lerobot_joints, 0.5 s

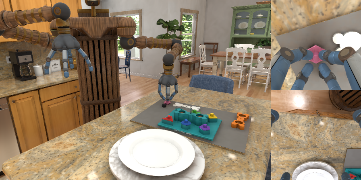R joints 47 105 -75 117 110 -96 -17, 569 -145 352, 0 0 -100, 0 100 0, 195, tips 0 -110 179, 109 0 179, 0 109 179, -109 0 179. L joints 105 86 -107 139 74 -83 -72, 364 483 60, -1 0 -100, 30 95 0, 24, tips 0 22 179, 22 0 179, 0 -22 179, -22 0 178. Torso joints 400. Base. Camera 1589 2 543, -93 19 -31, 20 98 -3
{"right_j1.pos": 47.4, "right_j2.pos": 104.6, "right_j3.pos": -75.3, "right_j4.pos": 117.0, "right_j5.pos": 109.6, "right_j6.pos": -95.7, "right_j7.pos": -17.4, "right_grip.pos": 100, "right_thumb_x.pos": 0.0, "right_thumb_y.pos": -109.6, "right_thumb_z.pos": 178.9, "right_index_x.pos": 109.4, "right_index_y.pos": 0.0, "right_index_z.pos": 179.0, "right_middle_x.pos": 0.0, "right_middle_y.pos": 109.4, "right_middle_z.pos": 179.0, "right_ring_x.pos": -109.4, "right_ring_y.pos": 0.0, "right_ring_z.pos": 179.0, "left_j1.pos": 105.2, "left_j2.pos": 85.5, "left_j3.pos": -106.6, "left_j4.pos": 138.8, "left_j5.pos": 74.3, "left_j6.pos": -82.6, "left_j7.pos": -72.3, "left_grip.pos": 12, "left_thumb_x.pos": 0.0, "left_thumb_y.pos": 22.0, "left_thumb_z.pos": 178.8, "left_index_x.pos": 21.8, "left_index_y.pos": 0.0, "left_index_z.pos": 178.6, "left_middle_x.pos": -0.1, "left_middle_y.pos": -21.6, "left_middle_z.pos": 178.7, "left_ring_x.pos": -21.9, "left_ring_y.pos": 0.2, "left_ring_z.pos": 178.4, "t1.pos": 400.0, "forward.pos": 0.0, "left.pos": 0.0, "turn_left.pos": 0.0}

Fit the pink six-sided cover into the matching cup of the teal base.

{"right_j1.pos": 47.4, "right_j2.pos": 104.5, "right_j3.pos": -75.5, "right_j4.pos": 117.2, "right_j5.pos": 109.4, "right_j6.pos": -95.6, "right_j7.pos": -17.4, "right_grip.pos": 100, "right_thumb_x.pos": 0.0, "right_thumb_y.pos": -109.6, "right_thumb_z.pos": 178.9, "right_index_x.pos": 109.4, "right_index_y.pos": 0.0, "right_index_z.pos": 179.0, "right_middle_x.pos": 0.0, "right_middle_y.pos": 109.4, "right_middle_z.pos": 179.0, "right_ring_x.pos": -109.4, "right_ring_y.pos": 0.0, "right_ring_z.pos": 179.0, "left_j1.pos": 103.8, "left_j2.pos": 87.8, "left_j3.pos": -110.8, "left_j4.pos": 138.0, "left_j5.pos": 72.5, "left_j6.pos": -77.9, "left_j7.pos": -71.1, "left_grip.pos": 6, "left_thumb_x.pos": 0.0, "left_thumb_y.pos": 15.2, "left_thumb_z.pos": 179.1, "left_index_x.pos": 16.1, "left_index_y.pos": 0.0, "left_index_z.pos": 178.7, "left_middle_x.pos": 0.1, "left_middle_y.pos": -16.5, "left_middle_z.pos": 178.7, "left_ring_x.pos": -17.7, "left_ring_y.pos": 0.2, "left_ring_z.pos": 178.3, "t1.pos": 402.0, "forward.pos": -0.1, "left.pos": 0.0, "turn_left.pos": 0.0}
